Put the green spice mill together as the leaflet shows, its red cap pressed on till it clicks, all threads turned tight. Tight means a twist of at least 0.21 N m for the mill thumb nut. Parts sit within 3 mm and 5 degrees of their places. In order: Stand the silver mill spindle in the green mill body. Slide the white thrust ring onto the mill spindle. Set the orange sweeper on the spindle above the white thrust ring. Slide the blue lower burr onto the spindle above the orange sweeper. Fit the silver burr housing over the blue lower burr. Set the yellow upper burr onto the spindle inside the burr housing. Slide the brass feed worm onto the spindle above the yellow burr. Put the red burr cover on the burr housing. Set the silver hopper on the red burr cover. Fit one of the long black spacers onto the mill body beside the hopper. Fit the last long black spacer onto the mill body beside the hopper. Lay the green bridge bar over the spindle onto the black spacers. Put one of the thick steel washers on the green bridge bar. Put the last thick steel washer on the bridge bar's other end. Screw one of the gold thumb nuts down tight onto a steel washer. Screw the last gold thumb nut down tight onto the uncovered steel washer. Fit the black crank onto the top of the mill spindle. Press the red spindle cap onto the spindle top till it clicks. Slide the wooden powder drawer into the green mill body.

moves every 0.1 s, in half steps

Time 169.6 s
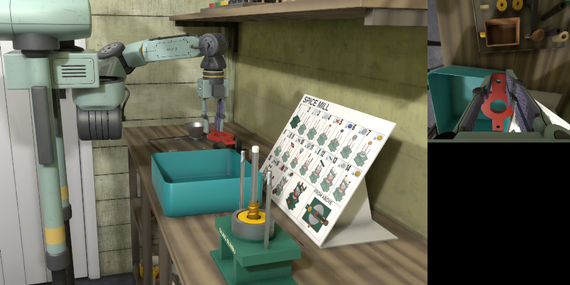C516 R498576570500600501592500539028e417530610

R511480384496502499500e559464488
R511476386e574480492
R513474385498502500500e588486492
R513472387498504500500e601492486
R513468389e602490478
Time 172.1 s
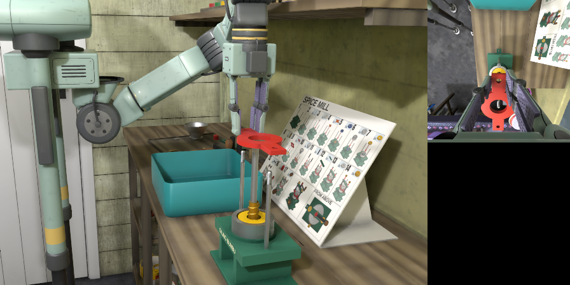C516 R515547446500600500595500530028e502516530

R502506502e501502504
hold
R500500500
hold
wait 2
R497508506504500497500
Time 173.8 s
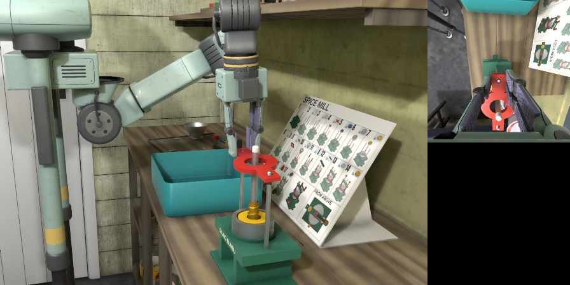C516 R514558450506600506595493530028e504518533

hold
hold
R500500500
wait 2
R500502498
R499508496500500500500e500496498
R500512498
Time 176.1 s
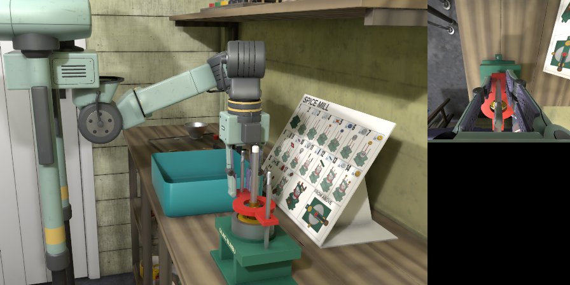C516 R514580450500600500595500530028e508530539

R500516500
R500508500
R500504500500500500511
R500502500
hold
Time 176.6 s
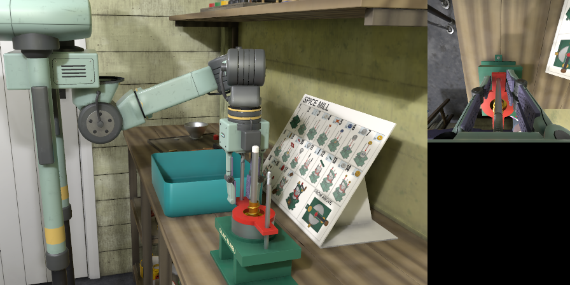C516 R514582450500600500595500530034e509532539

hold
hold
hold
R500484502e494486501
R497470506
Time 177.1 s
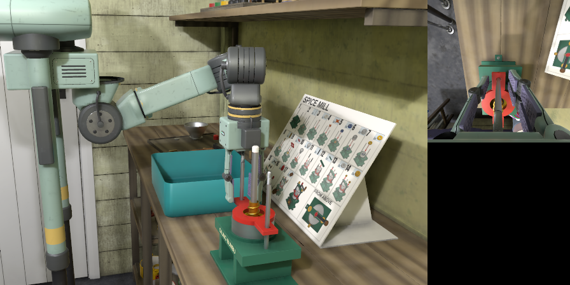C516 R514581450500600500595500530039e509531540

R491466525
R485472551
R480478577e478490574
R477482596500500500540e468494595
R476492606500500500540e463506600
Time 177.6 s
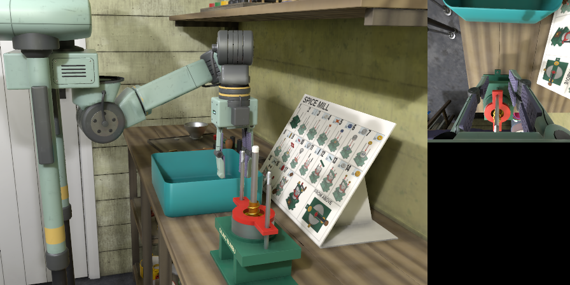C516 R510574468501600499595499530043e503528554

R480502610502500502540e461518600
R485506611502500502540e455524601
R484508609500500502540e448526596
R485508611500500502540e440530595
R484508609502500502540e432528592
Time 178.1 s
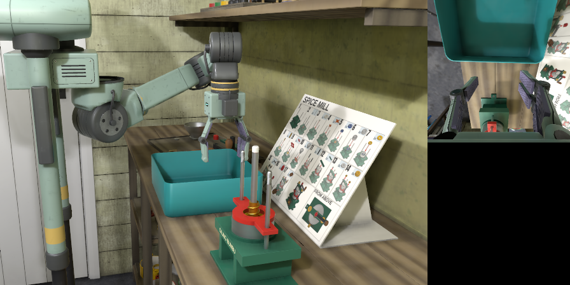C516 R505576497501600499595500530085e490534581

R484508609502500502538e411506589
R484508609e403506586
R483506613e392504579
R484508609e390506567
R486508607e383500558
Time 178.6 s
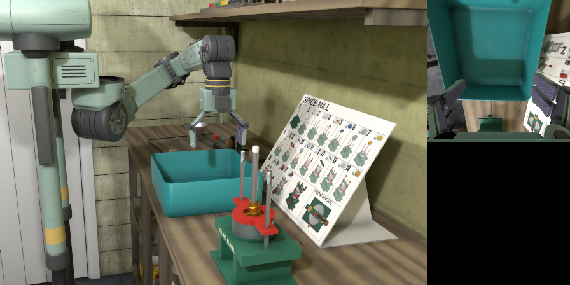C516 R501578526500600500595500530118e464537603

R484506607e383504548
R484506609e380498536
R485506611e384500526
R484506609e389496515
R486506607e396502510
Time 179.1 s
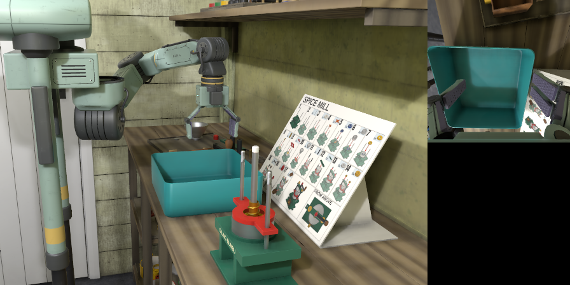C516 R497580555500600500595500530118e433538612

R484508609e406508505
R484508609e411496496
R486506609e422496492
R484506609e434506493
R484508609e440496488
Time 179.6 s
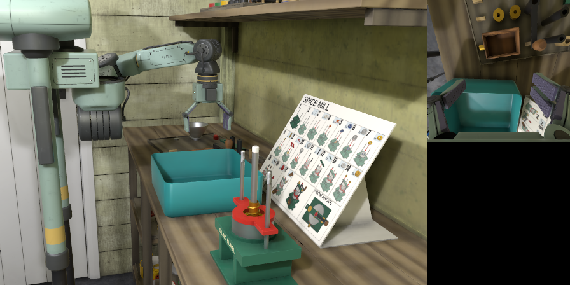C516 R493582584500600500595500530118e411539612

R486508607e450494489
R486506607e465504493
R486506609e471516498
R486508609e482520500
R486508607e485500496
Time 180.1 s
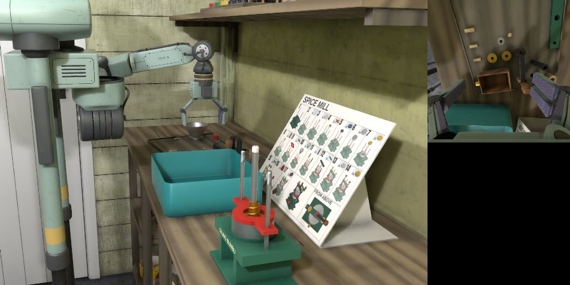C516 R489584613500600499595500530118e401541610

R486508607e493482493
R486506607e499486496
R486506609e506504503
R486506609e515512508
R488508607e523508509
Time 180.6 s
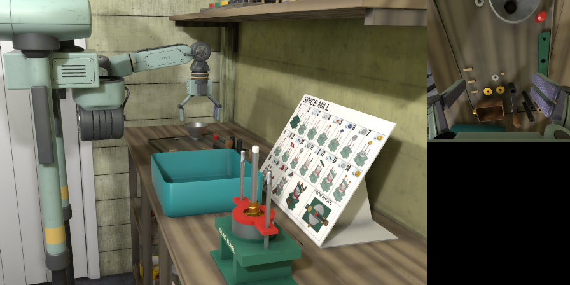C516 R485585642500600499595500530118e401540610

R490508606e530510510
R488508609e536510511
R488506609e544510512
R490506602e552504511
R491506594
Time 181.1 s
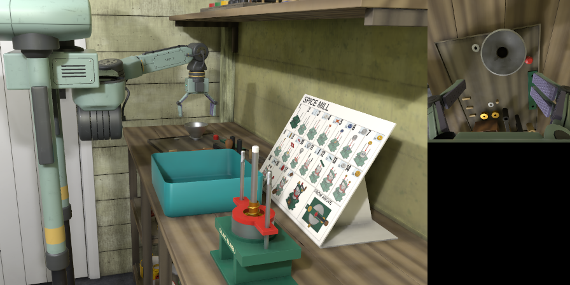C516 R481587670500600499595500530118e411543613

R494506572502500500500
R498506549
R503508526
R504512512
R503510504
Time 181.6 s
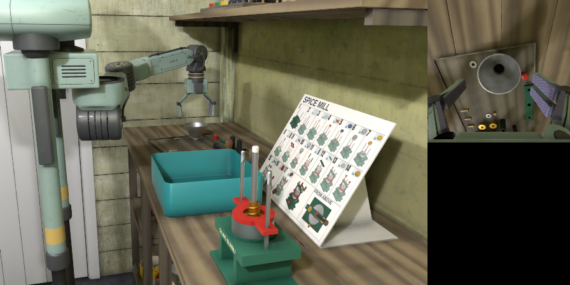C516 R480589679500600500595500530118e419545614

hold
R502502498
hold
hold
hold
hold
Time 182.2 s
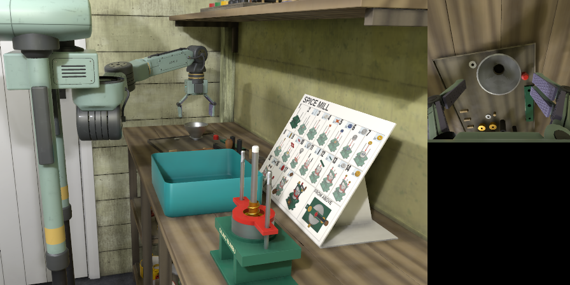C516 R480590679500600500595500530118e419545614

R500516500
R500532500
R500540502
R500536502e494510501
R500528500e494508501
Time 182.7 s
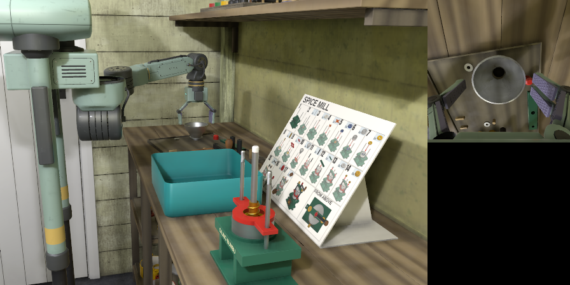C516 R480598679500600500595500530118e418548615

R500518500
R502510500
R500506500
hold
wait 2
R500500500500500500472
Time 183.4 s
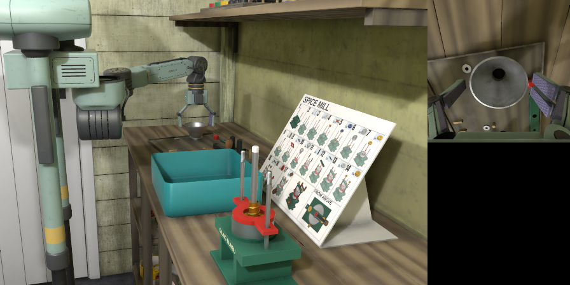C516 R480600679500600500595500530118e417550615

hold
hold
hold
hold
hold
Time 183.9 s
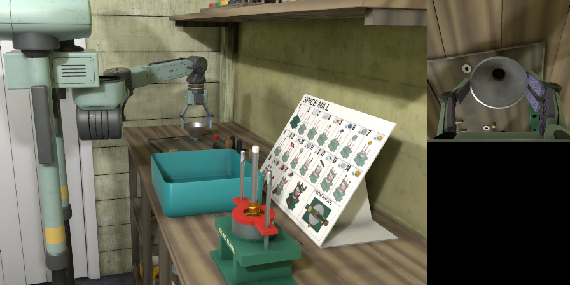C516 R480600679500600500595500530098e417550615

hold
hold
R500500500500500500490
hold
hold
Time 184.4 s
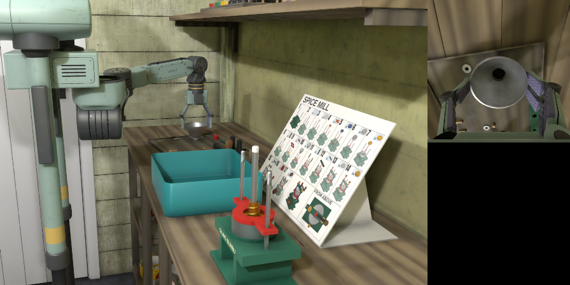C516 R480600679500600500595500530098e417550615

hold
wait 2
R501482496
R502466488
R503458465500498500500
R504462441500494500500e462476491
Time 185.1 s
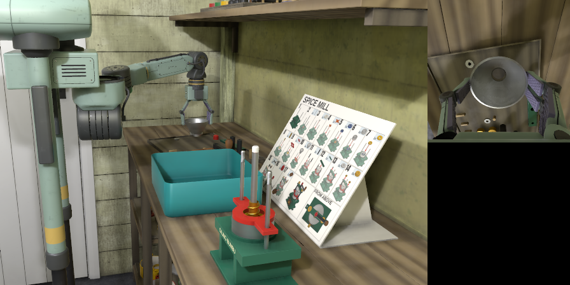C516 R480594676500600500595500531098e415547614

R505470415500492500500e446478487
R506476396498490500500e444482485
R507480388498490500500e448484485
R509480388498490500500e458484486
R509478388496490501500e466484486
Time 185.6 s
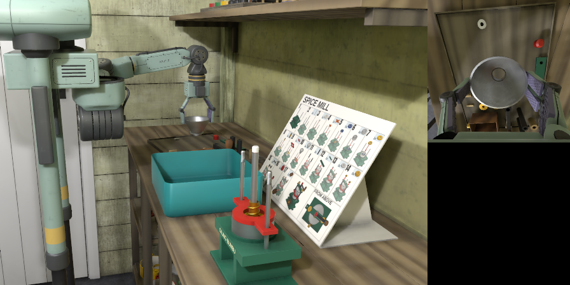C516 R482588649500600502592499538098e402542610

R509478388496490501500e474482487
R511476386498490500500e482478488
R511474389498490500500e484476488
R513472387498490500500e495474491
R513472387496490501500e499470490
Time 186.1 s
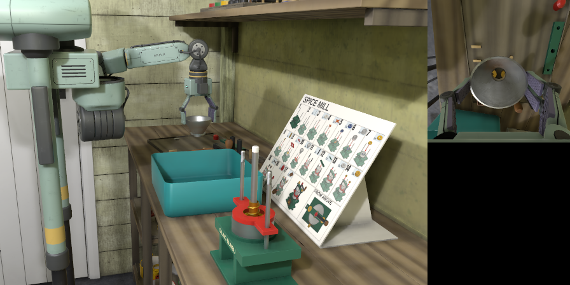C516 R485582620500600501588499547098e397536607

R513474387496490501500e505470491
R513474387498488498500e509468491
R515472387498490498500e517466492
R515472387498490500500e525466495
R515472387498490500500e541488507
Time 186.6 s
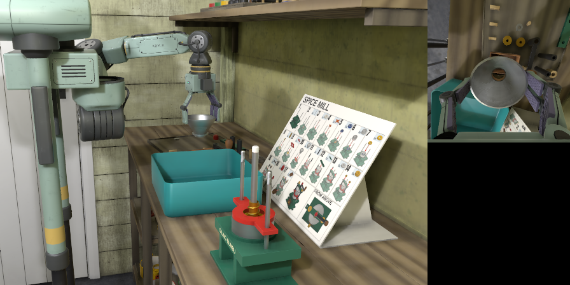C516 R488575591500600501584499555098e400527605

R517472389498490500500e550494511
R518472391498490500500e562498514
R518470391498490500500e570488509
R517468389498490500500e580488507
R518466391498490500500e583478499
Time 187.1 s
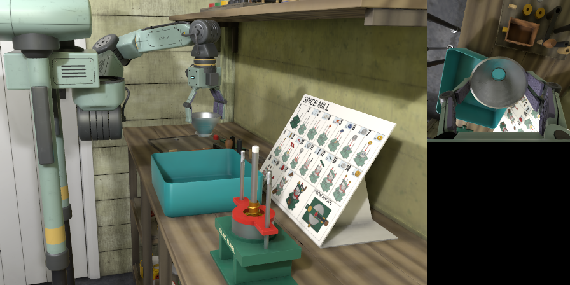C516 R492567562500600501578499562098e417524607

R520466392498490500500e592480494
R519466388498490500500e604484490
R520466390498490500500e606484482
R521466390498490498500e617486472
R522466392498490498500e620492466
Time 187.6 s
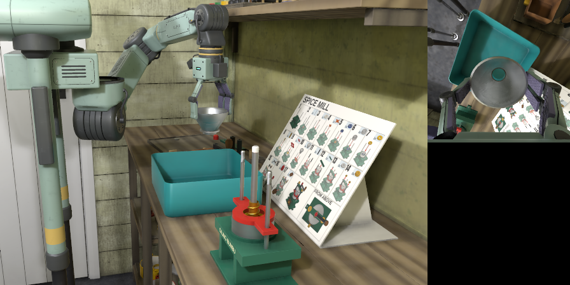C516 R497558533500600501572499570098e444519602

R521466390498490500500e621490453
R520466392498490500500e619496442
R520466394498490500500e610494433
R522466394498490500500e602492422
R524466392500490500500e597490412
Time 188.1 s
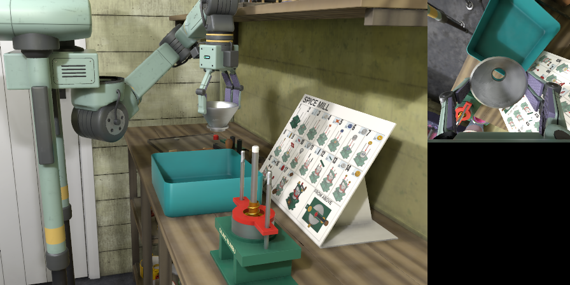C516 R502549505499600500565500576098e474516586

R523468390500490498500e588492405
R524468392500490498500e581496400
R524468392498490498500e563488399
R526470392498490498500e552488394
R526474392498490498500e546494391
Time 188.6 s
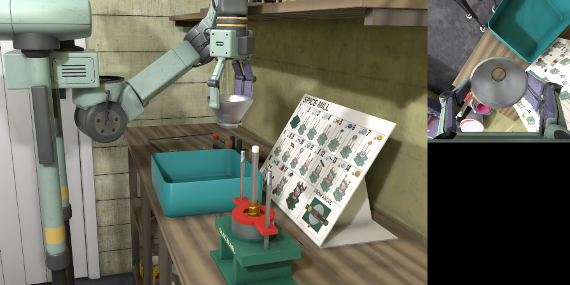C516 R509541476500600500558500582098e493513559

R528478391500490498500e533490389
R527482389500490498500e529496387
R529486389498490498500e525506386
R528488393498490498500
R526490406498492498500
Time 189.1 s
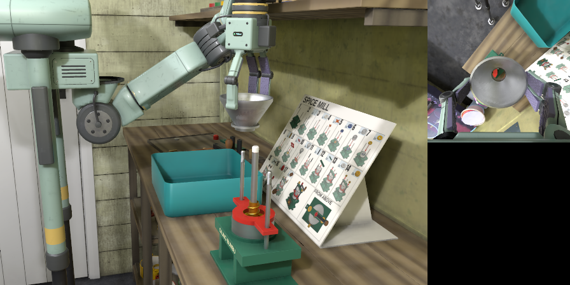C516 R516536448499600501550500587098e501513528

R520492423498494498500
R515500449498496498500
R510506472
R507510489
R502508498
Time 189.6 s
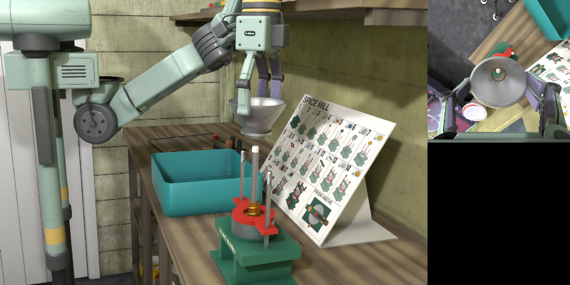C516 R519536435500600500547500588098e500514515

R500506502
R500502502
hold
hold
hold
hold
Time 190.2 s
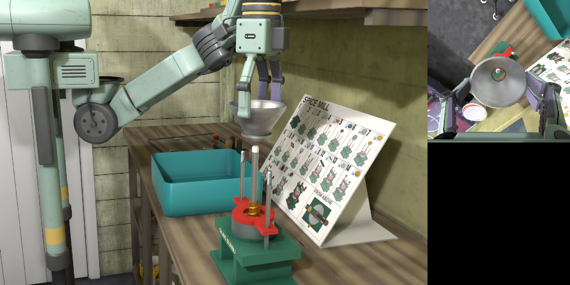C516 R519537435500600500547500588098e501514515

R500518500
R500538500502498500500e508510513
R500570500e515520522
R500590500500500498500e522534527
R498602502497500494500e525540535
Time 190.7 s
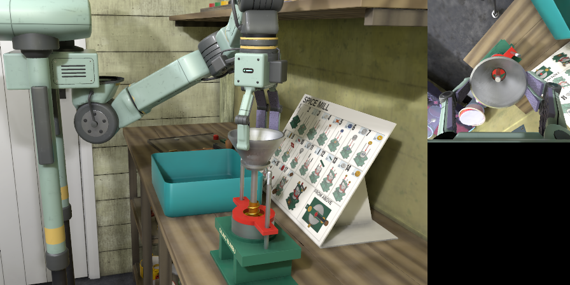C516 R519553435501600500546499589098e504518519

R496596503495500491500e519534540
R494574503492500489500
R496552503494500489500
R498530500495500493500
R498520500497500494500
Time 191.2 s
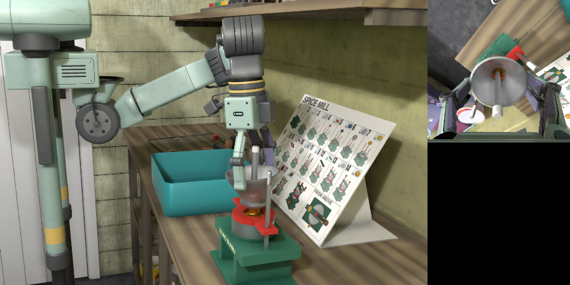C516 R518569435510599495546500589098e507525527

hold
R500504500
hold
hold
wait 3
R500508500
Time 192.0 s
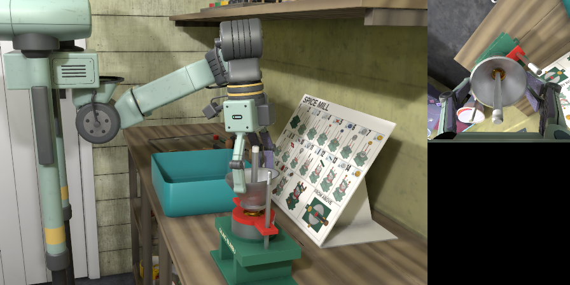C516 R518570435511599495546499589098e507525527

R498514500
R498514500
R496506501500500502500
R498504500503500506500
R502504500505500509500
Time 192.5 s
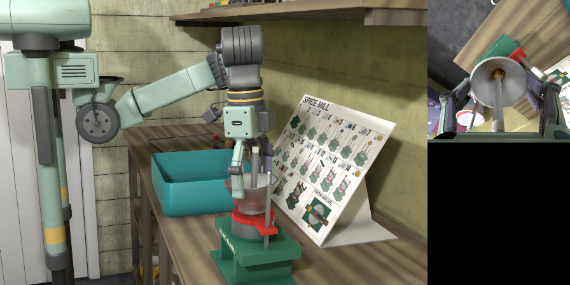C516 R518572436508600496546499589098e508527527

R506504497506500511500
R508504497506500511500
R506504497505500507500
R504504497503500504500
R502502500502500502500
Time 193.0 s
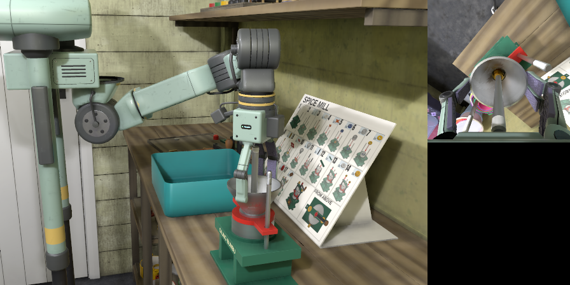C516 R519574435501600500546499589098e509529523

R502500500
hold
hold
hold
R500500500500500502516
hold
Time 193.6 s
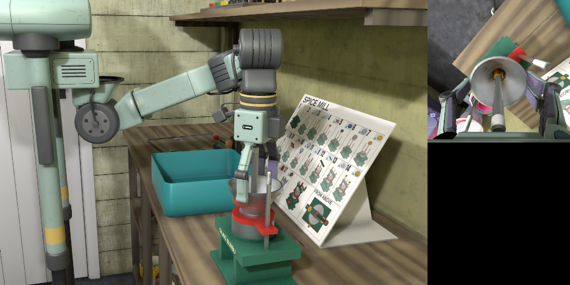C516 R519574435500600501546499589099e509529522

hold
hold
hold
hold
R500490500
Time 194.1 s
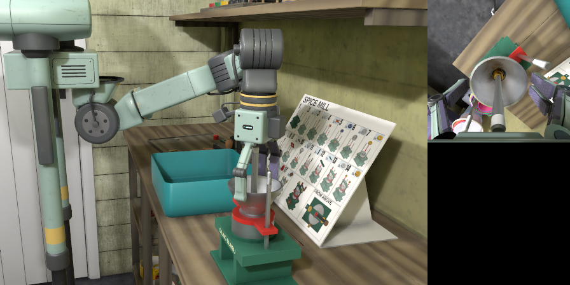C516 R519573435500600501546499589114e509529522

R500472500e492482499
R500446500e487468494
R500418500e482462488
R498400500e478458483
R498398502e475458481
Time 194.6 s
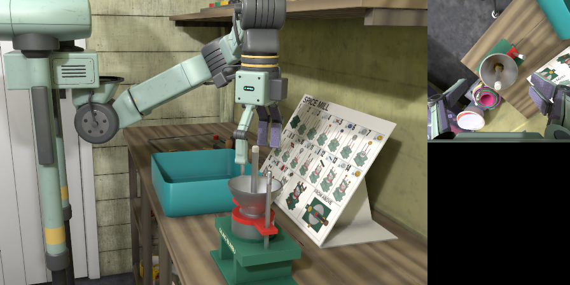C516 R519555435500600501546499589114e505521520

R498414512500500500460e479462493
R492444527500500500460
R487472554500498500460
R479492582500496500460
R475508600500494500460e496500603
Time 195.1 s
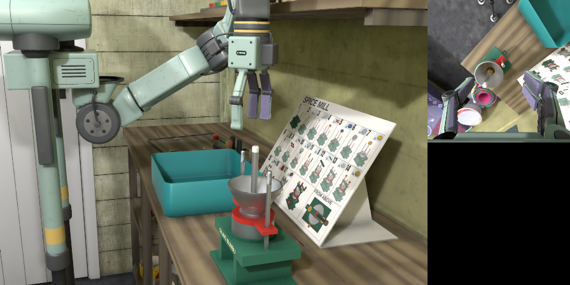C516 R515544448500600500545500590089e502516528

R474518604500496500460e490506608
R476524604500496502460e486514607
R478528604502496502460
R480532608502496502466
R482536605500496502500
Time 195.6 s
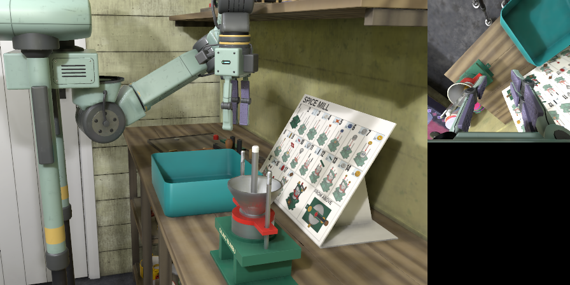C516 R510551476501600500541500591043e499520557

R484540605500494502500e467538601
R484540607e459538598
R486538605502496502500e452538593
R490540602502496502500e434522594
R492540602502496502500e422516591
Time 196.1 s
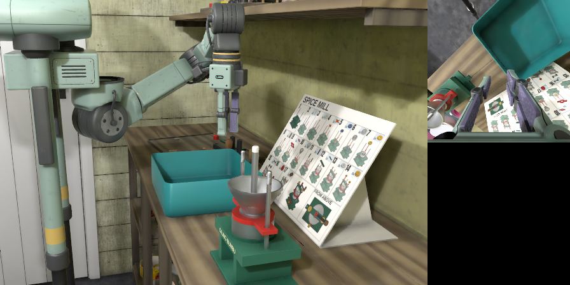C516 R506561503500600500537500593032e487529583

R492540606500496500500e405508588
R494540604500496500500e406518579
R496538605500494502500e398510568
R496538605e399514560
R498532603502496500500e400506548
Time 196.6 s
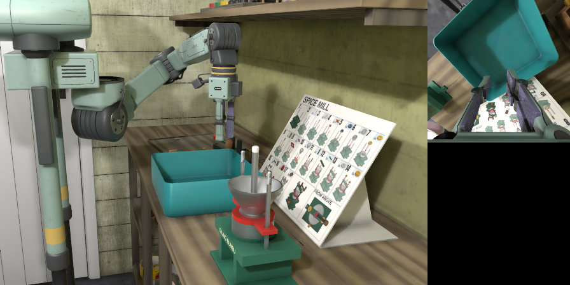C516 R505571530500600500534500594032e461533603

R500532607502496500500e405516541
R502526607502496500500e407510531
R504524606500496500500e412506522
R507518608502494500500e422510519
R507516608e428496508
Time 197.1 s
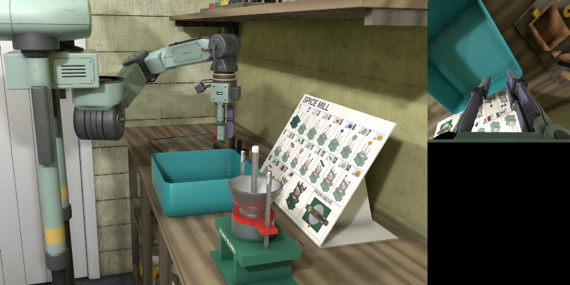C516 R506578559500600500530500595032e437536611

R509516610502496500500e436496505
R511512610502496500500e452510506
R514510607500496500500e467522509
R515512609500496500500e476520505
R516510607502496500500e480496499
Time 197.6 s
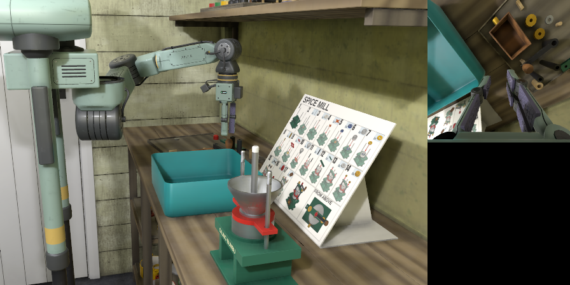C516 R509581588499600499527501596032e425539613

R518508606502496500500e487484496
R519508608502494500500e494488497
R520510604
R522508600502496498500
R519506582
